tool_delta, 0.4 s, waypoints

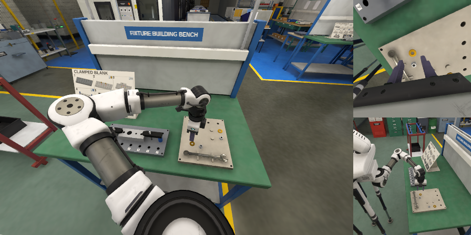R 81 468 360, -1 100 0, 31 0 95, 45. Base. Head 8 44. Camera 549, 0 70 72, 100 0 0

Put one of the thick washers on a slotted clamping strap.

R497500569500498500500 B500500500
